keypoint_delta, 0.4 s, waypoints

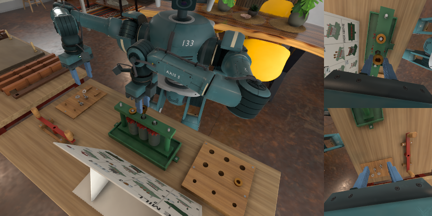R -303 449 596, 0 100 0, -53 0 -85, 51. L -47 453 444, -1 100 0, 55 0 83, 29. Base. Camera 1475, 3 72 70, 100 -5 0

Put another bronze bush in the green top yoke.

R501500500498500500498500500 L499510500486500476518500524 B500500500
